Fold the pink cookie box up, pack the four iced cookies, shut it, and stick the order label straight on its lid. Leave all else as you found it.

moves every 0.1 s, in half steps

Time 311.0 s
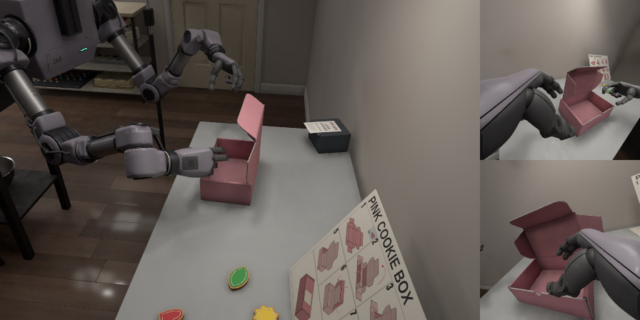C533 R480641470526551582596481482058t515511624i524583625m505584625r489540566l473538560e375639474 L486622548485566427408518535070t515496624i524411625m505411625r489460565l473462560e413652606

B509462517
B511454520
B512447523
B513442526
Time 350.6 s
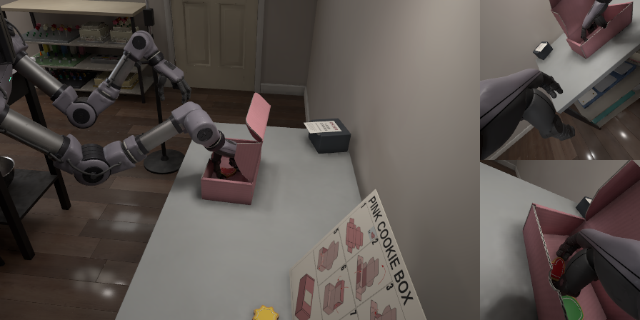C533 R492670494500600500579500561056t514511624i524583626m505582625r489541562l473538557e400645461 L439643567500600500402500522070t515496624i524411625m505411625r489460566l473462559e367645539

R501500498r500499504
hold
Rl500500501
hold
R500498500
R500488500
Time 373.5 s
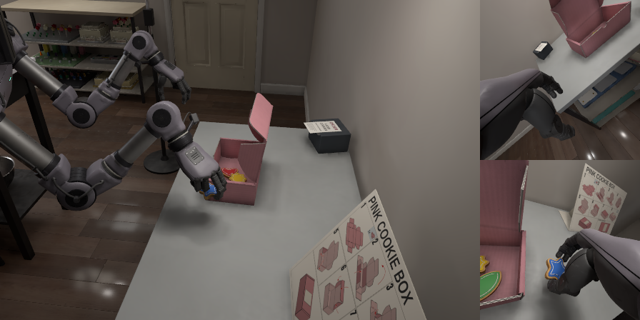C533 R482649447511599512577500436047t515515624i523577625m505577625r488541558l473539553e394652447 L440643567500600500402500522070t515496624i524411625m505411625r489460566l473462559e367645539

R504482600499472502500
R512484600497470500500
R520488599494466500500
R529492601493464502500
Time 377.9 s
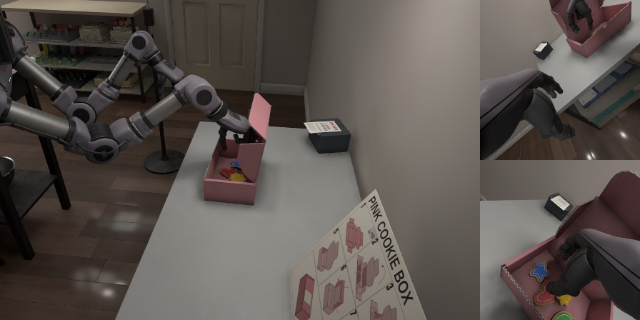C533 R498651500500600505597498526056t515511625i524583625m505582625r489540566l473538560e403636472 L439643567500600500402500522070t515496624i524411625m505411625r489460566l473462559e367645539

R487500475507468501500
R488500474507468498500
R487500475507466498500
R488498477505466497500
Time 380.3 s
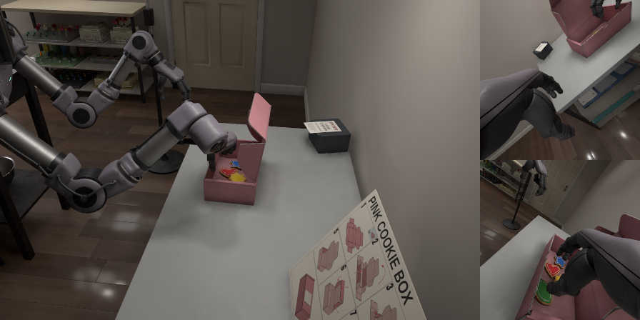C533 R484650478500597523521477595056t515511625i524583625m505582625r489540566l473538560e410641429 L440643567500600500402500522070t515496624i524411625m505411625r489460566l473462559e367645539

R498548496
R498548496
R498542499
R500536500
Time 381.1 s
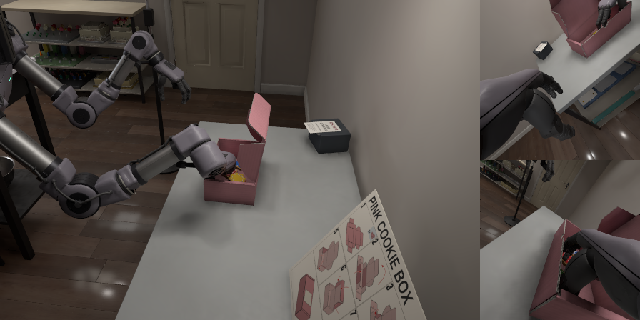C533 R484667478499597523521478595056t515511625i524583625m505582625r489540566l473538560e405645429 L439643568500600500402500522070t515496624i524411625m505411625r489460566l473462559e367645539

R503506505
R505500512
R505500515
R505500515
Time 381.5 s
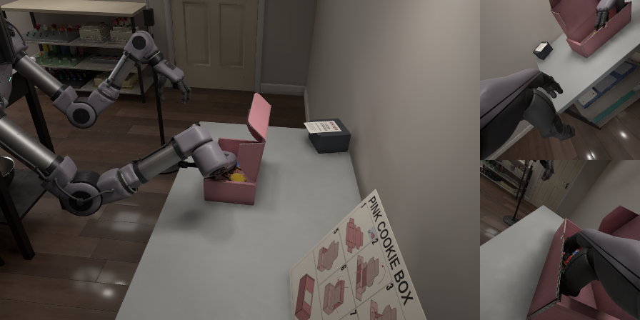C533 R485668480500597523521477595056t515511625i524583625m505582625r489540566l473538560e406644431 L440643568500600500402500522070t515496624i524411625m505411625r489460566l473462559e367645539

R507500514
R507500514
R505500510
R500498503
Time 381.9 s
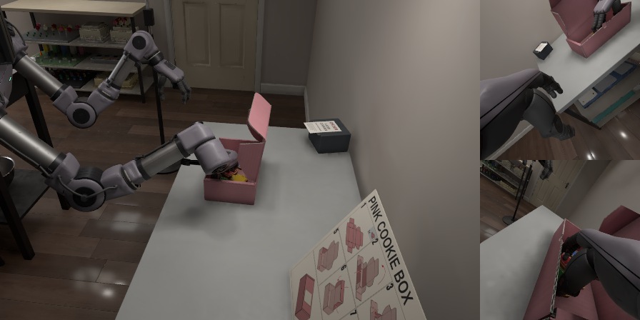C533 R486668483500597523521477595056t515511625i524583625m505582625r489540566l473538560e407644434 L440643568500600500402500522070t515496624i524411625m505411625r489460566l473462559e367645539

R498488496
R498476493
R500454497
R500438500
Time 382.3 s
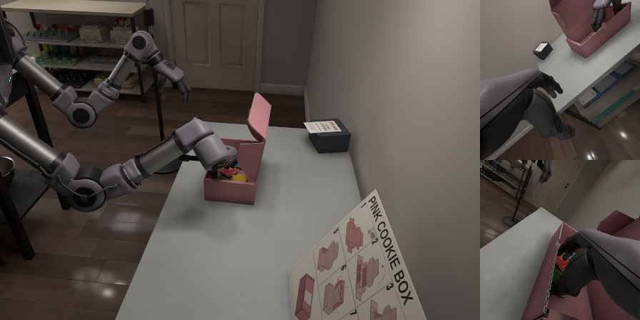C533 R486664482500597523521478595056t515511625i524583625m505582625r489540566l473538560e408643433 L439643567500600500402500522070t515496624i524411625m505411625r489460566l473462559e367645539

R500426500
R500428500
R500454500
hold
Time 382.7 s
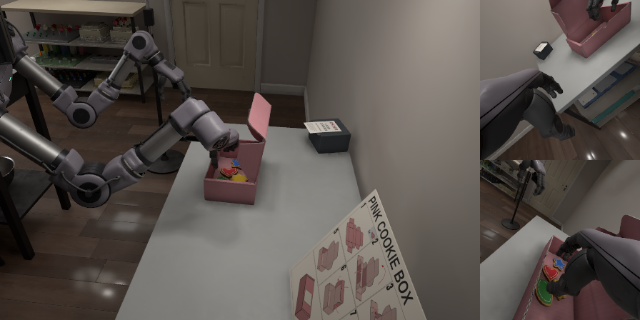C533 R486648482500597523521477595056t515511625i524583625m505582625r489540566l473538560e411639433 L440643567500600500402500522070t515496624i524411625m505411625r489460566l473462559e367645539

hold
hold
R498478499t500502500i500498500m500499500
R497456500t500505500i500495500m500495500
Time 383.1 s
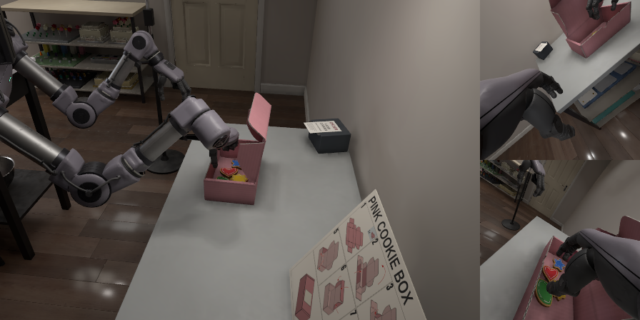C533 R485647482500597523521477595056t515511625i524582625m505582625r489540566l473538560e412639433 L439643568500600500402500522070t515496624i524411625m505411625r489460566l473462559e367645539

R500442500
R503442500t500504500i500495500m500495500
R503464500t500504500i500496500m500496500
Rt500502500i500499500m500499500
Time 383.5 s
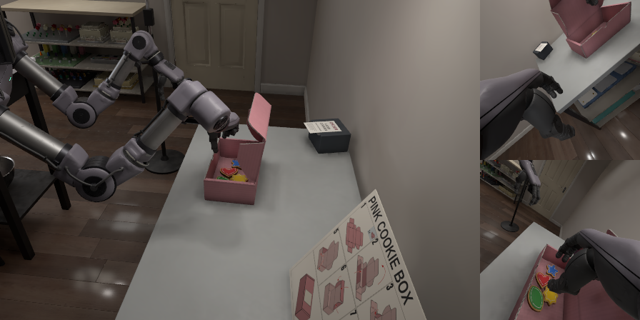C533 R486636482500597523521478595044t515517625i523576625m505576625r489540566l473538560e415635433 L440643567500600500402500522070t515496624i524411625m505411625r489460566l473462559e367645539

R500500500t500506499i500497500m500497500r500500497l500500497
Rt500502500i500499500m500499500r500500499l500499500
Rt500503500i500498500m500498500l500499500
Rt500499500i500501500m500500501r500500502l500500501
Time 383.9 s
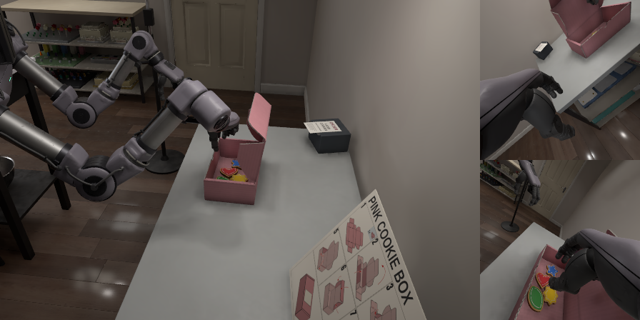C533 R486636482500597523521477595039t515520624i523574625m505574625r489540565l473537559e415635433 L439643567500600500402500522070t515496624i524411625m505411625r489460566l473462559e367645539

Ri500501500
R501500498i500501500
hold
Ri500499500m500500499
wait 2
B500502498
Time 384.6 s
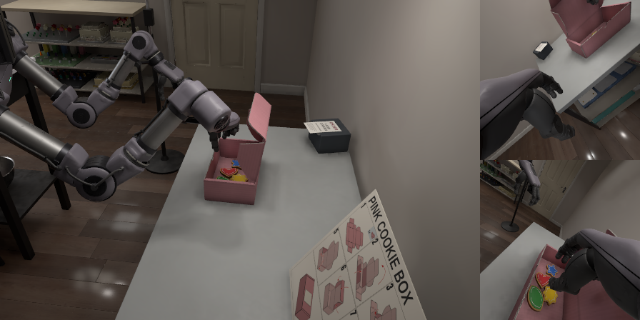C533 R486636482500597523521477595040t515520624i523574625m505574625r489540566l473537559e415635433 L440643567500600500402500522070t515496624i524411625m505411625r489460566l473462559e367645539

B502509493
B504519487
B505529480
B507538473
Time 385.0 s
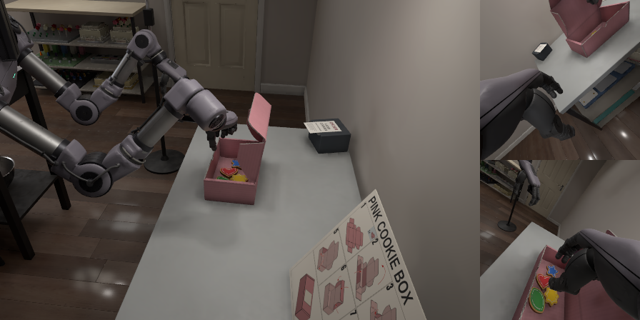C533 R484636483501597523525477594040t515520624i523574625m505574625r489540566l473538559e412635437 L442643571500600500404500526070t515496624i524411625m505411625r489460566l473462559e367645545

B509547467
B510554462
B511558459
B512562456
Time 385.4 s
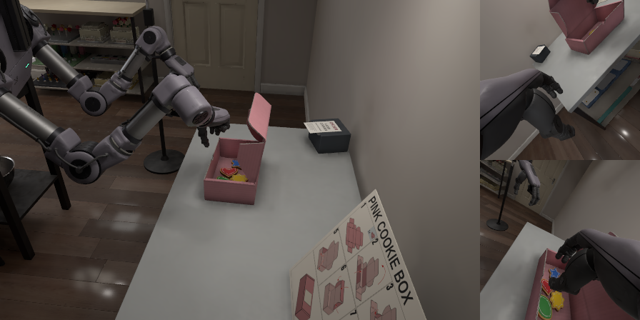C533 R479636488504597523536477590040t515520624i523574625m505574625r489540566l473538559e403635450 L447643580500600500407500538070t515496624i524411625m505411625r489460566l473462559e370645562

B513565454
B514567452
B514566452
B513562456
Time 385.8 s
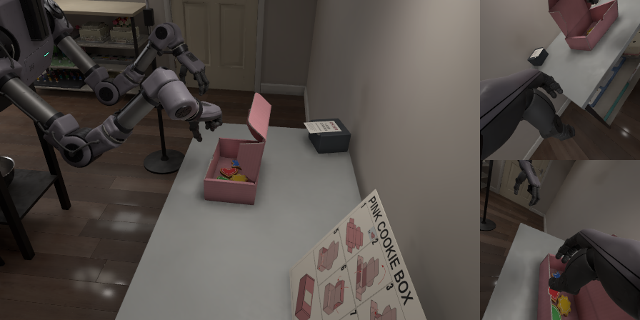C533 R474636495507597522549477584040t515520624i523574625m505574625r489540566l473538559e393635468 L456643591500600500414500551070t515496624i524411625m505411625r489460566l473462559e377645583

B512560457
B510554461
B509549465
B508541471
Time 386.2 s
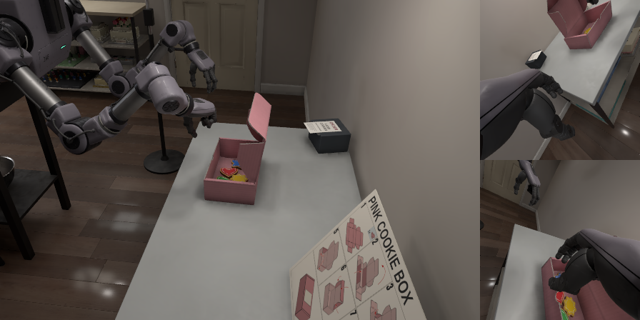C533 R471636501509597521558477578040t515520624i523574625m505574625r489540566l473538559e387635484 L464643598500600500420500560070t515496624i524411625m505411625r489460566l473462559e385645600

B506532478
B504523484
B502512491
hold
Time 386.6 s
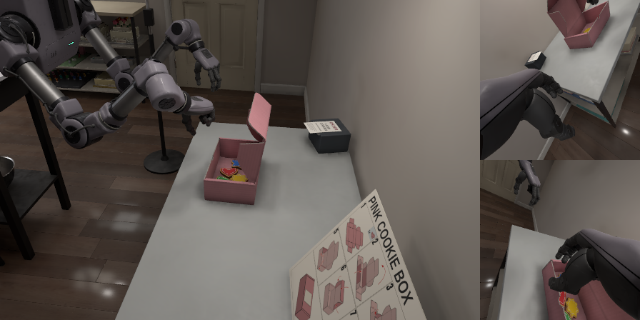C533 R470636503510597521561477576040t515520624i523574625m505574625r489540566l473538559e385635491 L467643601500600500423500563070t515496624i524411625m505411625r489460566l473462559e389645607

R500498497
hold
hold
hold
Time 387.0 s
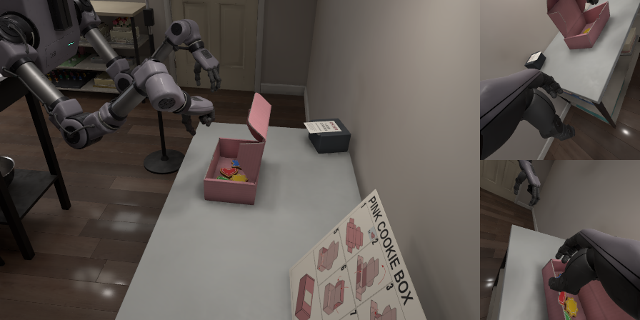C533 R470636502510597521561477576040t515520624i523574625m505574625r489540566l473538559e385635491 L467643600500600500423500563070t515496624i524411625m505411625r489460566l473462559e389645607

hold
hold
R517484499500512500500 L515506476498514496500t500497500i500504500m500503500
R534468497498522499500 L533512452494528492500t500493500i499508500m500506500
R541460495498526499500 L541512440492534491500t500490500i499510500m500509500
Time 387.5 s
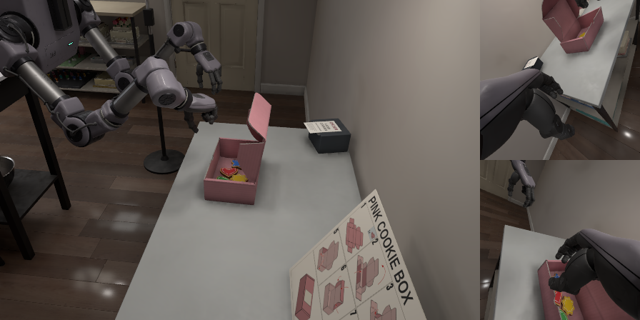C533 R472633502511597520566477572040t515520624i523574625m505574625r489540566l473538559e388633493 L469644596502600499427502569067t515494624i524413625m505412625r489460566l473462559e390643607

R539460494498528499500 L536514439491534489500t500489500i499511500m500511500
R536460494497528500500 L532514435489532488500t500489500i499511500m500511500
R535458496499526502500 L529514435488530487500t500490500i500505500m500511500
R535456496500526500500 L530512434485530487500t500496500i500504500m500505500
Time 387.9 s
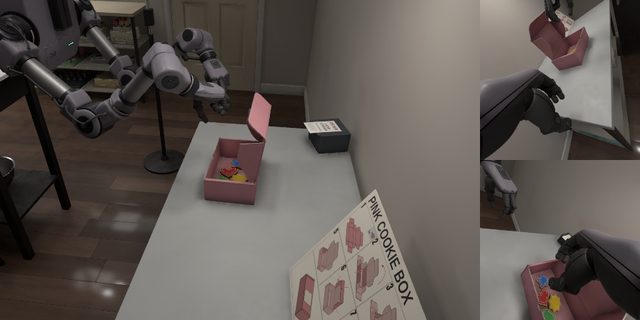C533 R482623501515598516580478555040t515520624i523574625m505574625r489540566l473538559e394628498 L478647580510599489450514585038t515480624i523427625m505427625r489460566l473462559e394640606

R535456496498524499500 L528512434485528487500t500497500i500503500m500504500
R536456494497524500500 L523512433483528486500t500499500i500501500
R539454494499528502500 L523512427480526486500t501489498i500505499m500506498r500500498l500500499
R544454495500528500500 L521510426478524486500t500498500i500501500m500501500r500500501l500500501
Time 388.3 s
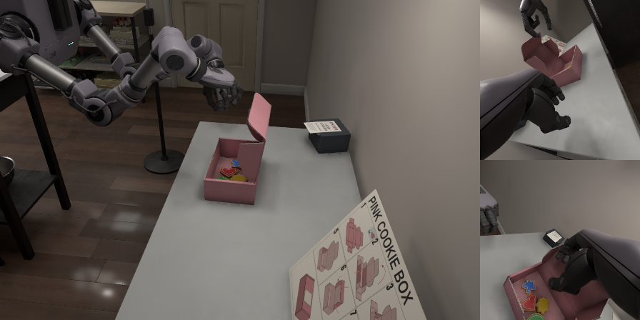C533 R490613500517598512590479539040t515520624i523574625m505574625r489540566l473538559e401620503 L484650565515596475471529591029t515475624i523430625m505432625r489460566l473462559e397636605

R546454495500528500500 L518508426476522485500t501494499i500503500m500503499r500500499l500500499
R549456495498530499500 L517508425476520485500t500504501i500499501m500497501r500500501l500500501
R553458493498530499500 L517508425473518485500
R559466493498530499500 L514506428472514487500
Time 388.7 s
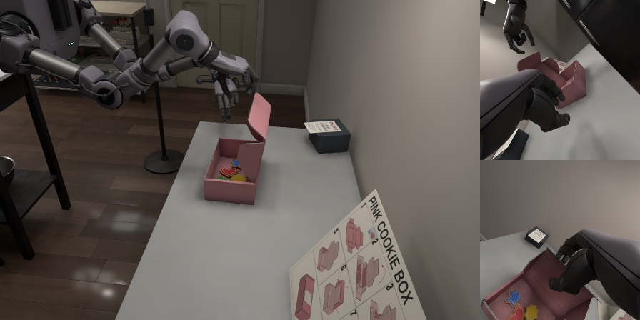C533 R501604498520598508596479518040t515520624i523574625m505574625r489540566l473538559e407608509 L488651547520587455489547587028t515474624i522431625m505431625r489460566l473462560e401631603

R561474494497530497500 L513506432474508488500
R559486495495528496500 L512506439475504489500
R558496497495524496500 L511506447477500490500
R554508499495522496500 L509504455480498493500
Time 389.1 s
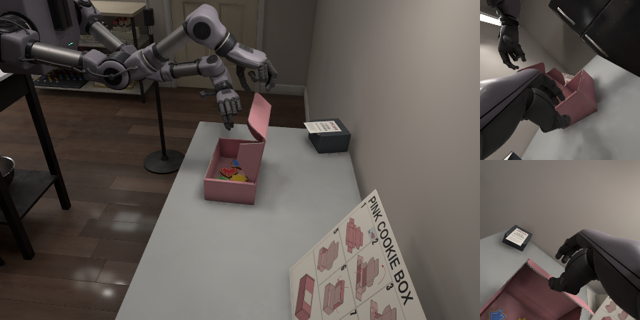C533 R514600497522598502598478498040t515520624i523574625m505574625r489540566l473538559e412595515 L492652533524576439497563578030t515476624i522431626m505430625r489460566l473462560e405626602

R544516501495518496500 L509504465484496494500
R534522503497514497500 L506506474488496495500
R525520505498510496500 L506504481491496498500
R511512502
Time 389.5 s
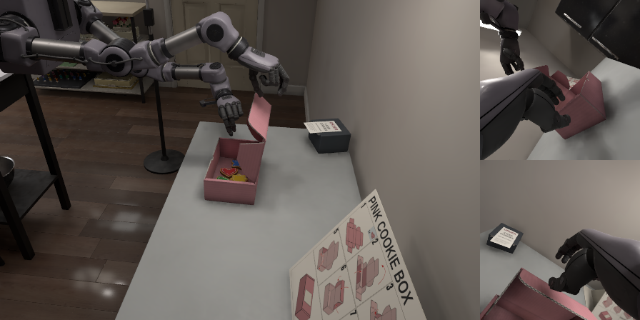C533 R522603497523597498597477489040t515520624i523574625m505574625r489540566l473538559e413588518 L493652527528569434497570572030t515476624i522431626m505430625r489460566l473462560e407623602

R503506500500502500500
R501502498
L500500500
hold
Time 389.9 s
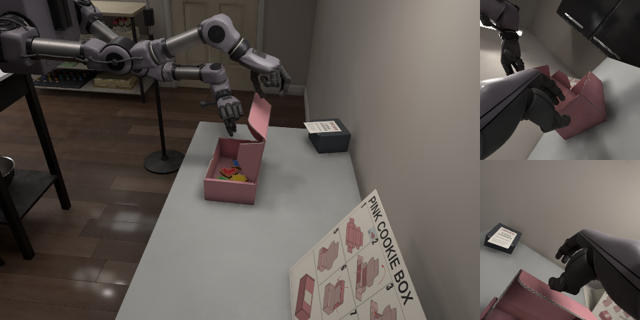C533 R523604497524597497596476487040t515520624i523574625m505574625r489540566l473538559e413587518 L494652527529569433497570571030t515476624i522431626m505430625r489460566l473462560e407623602

L497502497
R496506502 L489510488
R493508502 L482518482
R492510501 L485520487
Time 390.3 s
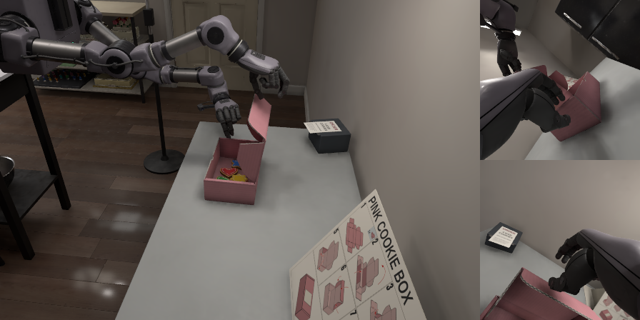C533 R522605497524597497596476487040t515520624i523574625m505574625r489540566l473538559e413590518 L491655524528569433497570571030t515476624i522431626m505430625r489460566l473462560e405624600

R492508501 L493518496
R493508502 L498526506
R493506502 L495538509
R494506500 L493534508
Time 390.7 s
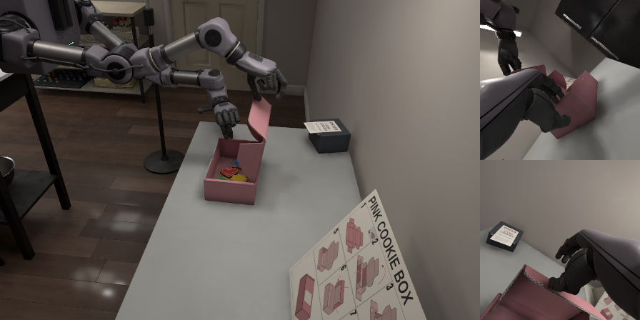C533 R521607498524597497596476487040t515520624i523574625m505574625r489540566l473538559e412594518 L491658525529567432498572570036t515476624i523423626m505427626r489460566l473462560e405625601

Li499508499m500503500
Li499512498m500506499
Li499514498m500507499
Li499515498m500508499
Li498516498m500509499
R496502502 Li498518498m500509499
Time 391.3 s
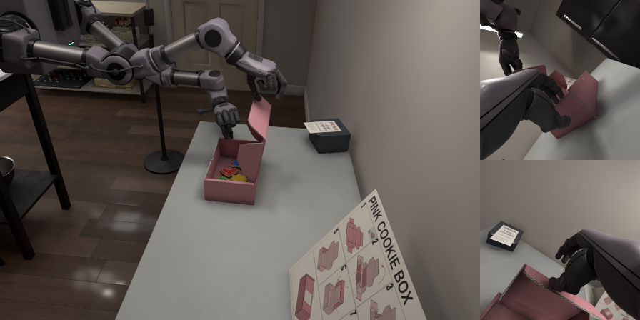C533 R521607498524597497596476487040t515520624i523574625m505574625r489540566l473538559e412595518 L491658525529566431498573569036t515476624i523423626m505427626r489460566l473462560e405625602

Li498518497m500509498
R496504502 Li498519497m500509499
Li498519496m500509498
L492530503i498520496m500509498
R496502502 Li498520496m500509498
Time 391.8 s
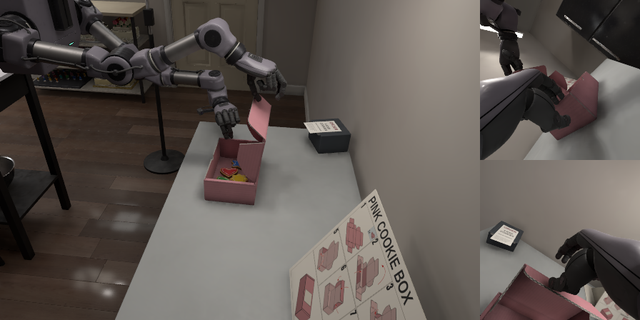C533 R520607498524597497596476487040t515520624i523574625m505574625r489540566l473538559e412595519 L491657524529566431498573569033t515476625i523427626m505430626r489460566l473462560e405625601

R482508503 Li498521495
R459518507500500497500 Li498521495m500509498
R441524510498500496500
R436526511500500497500 Li498521495
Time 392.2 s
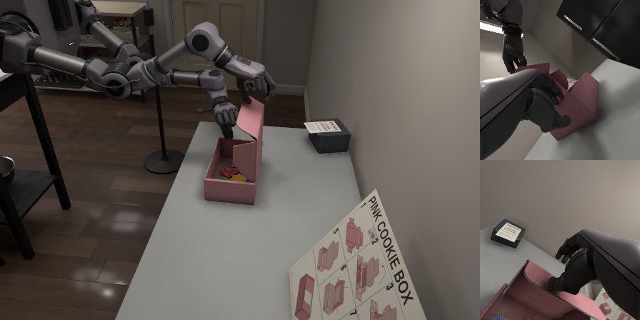C533 R512610499527596496595473487039t515520624i523574625m505574625r489540566l473538559e409608520 L491657524529566431498573569031t515476625i523428626m505431626r489460566l473462560e405625601

R437526509500500497500 Li498521494m500508497
R438526510500500497500t500498500
R441532510500500497500 Li498521494m500507498
R445538508501498496500t499497501 Li498521494m500506498
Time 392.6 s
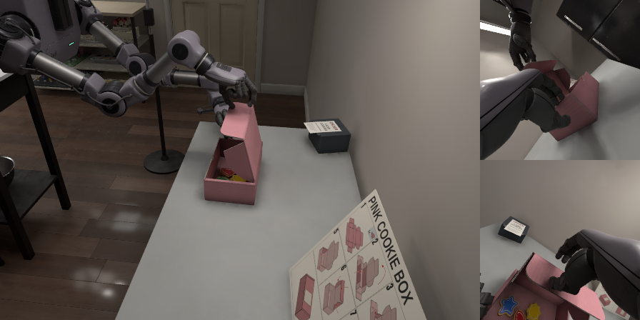C533 R500615500530595496594470487038t515521624i523574625m505574625r489540566l473538559e401623522 L491657524529566431498573569030t515476625i523429625m505432625r489460566l473462560e405625601

R451544508500498494500 Li498521494
R455548506500500494500
R457550508500500494500t500499500 Lm500505498
R459550507500500494500t500501500m500500501 Li498522494
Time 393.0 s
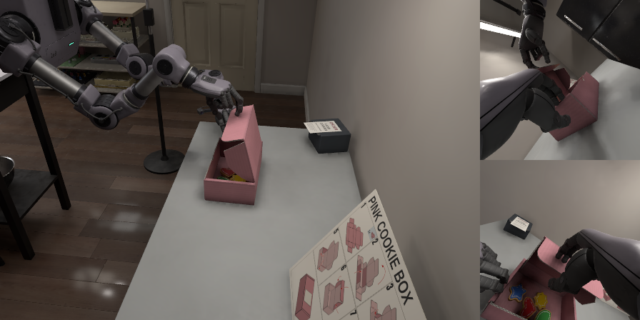C533 R491624501536593495593464488042t515518625i523575625m505574625r489540566l473538559e392636524 L491657524529566431498573569030t515476625i523429625m505432625r489460566l473462560e405625601

R467552508499500492500
R479552506498500487500 Lm500504499
R492548503497500485500
R503542503498500487500
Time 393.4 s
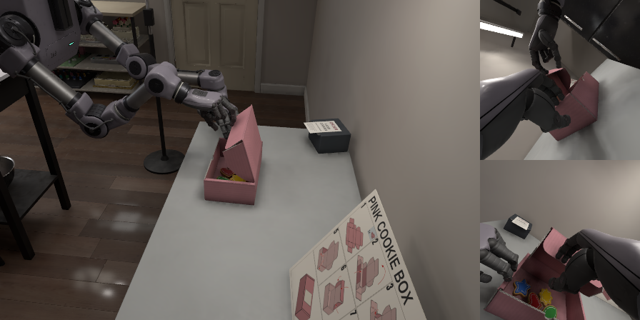C533 R488632502544589494589455489041t515519625i523575625m505575626r489540566l473538559e382646527 L491657524529566431498573569030t515476625i523429625m505432625r489460566l473462560e405625601

R513534500500500494500 Li498523493m500504499
R517528499
R517520499500500506500 Lm500503499
R517518499502500510500 Li498524493
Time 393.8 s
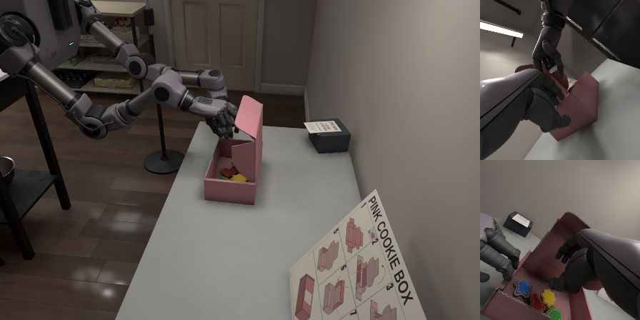C533 R493638501544589494589455489040t515519625i523574625m505574626r489540566l473538559e381646526 L491657524529566431498573569030t515476625i523429625m505432625r489460566l473462560e405625601

R513512500502500507500
R504508501
R497504503 Lm500502500
Li498524493
Lm500501500
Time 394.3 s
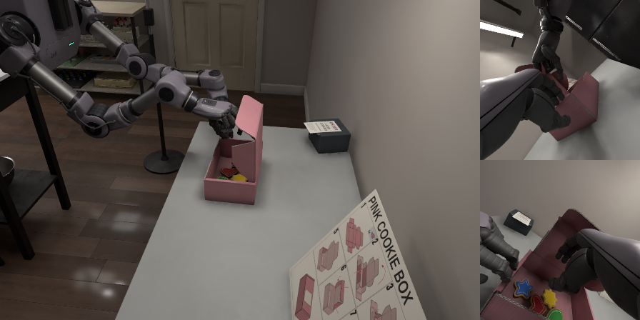C533 R494639501543590495590457488040t515519625i523574625m505574626r489540566l473538559e383645525 L491657524529566431498573569030t515476625i523429625m505432625r489460566l473462560e405625601

hold
Li498525493
R493504505 Lm500501500
R493506505 Li498525492m500500501
Lm500499500
hold
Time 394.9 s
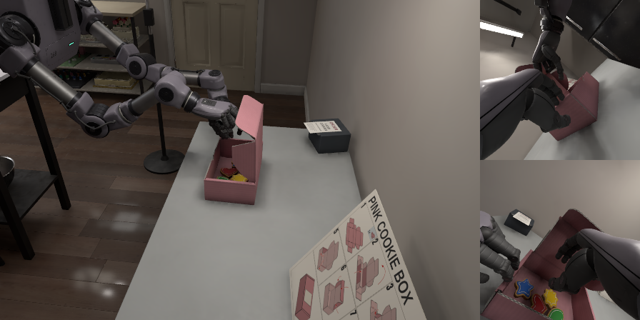C533 R494639501543590495590457488040t515519625i523574625m505574626r489540566l473538559e383645525 L491657524529566431497573569030t515476625i523430625m505432625r489460566l473462560e405625601

Li498526492
hold
R487488500
R470448498499502502500
R460418497
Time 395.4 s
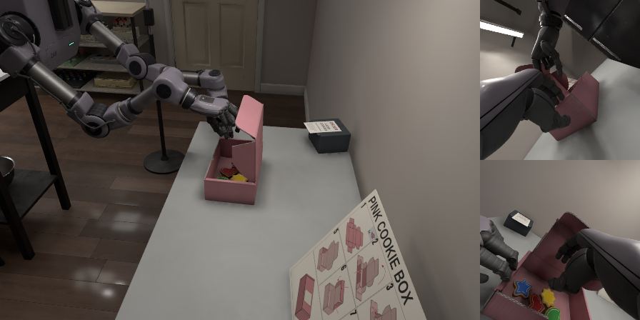C533 R491634501542590494590457488040t515519625i523574625m505574626r489540566l473538559e384644525 L491657524529566431497573569030t515476625i523430625m505431625r489460566l473462560e405625601

R466416500500502503500
R477428502 Li498526491
R492440503500500506500
R503444503501498508500
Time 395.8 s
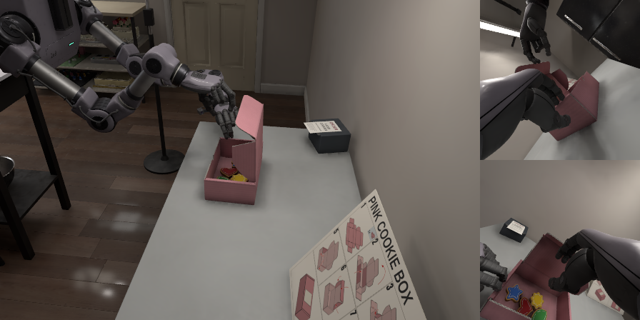C533 R487618501541591494590459487040t515519625i523574625m505574626r489540566l473538559e390639525 L491657524529566431497573569030t515476625i523430625m505431625r489460566l473462560e405625601

R514452502501498508500 Li498527491
R524458502502498507500
R537460503503500508500 Lm500499501
R550464500502502510500
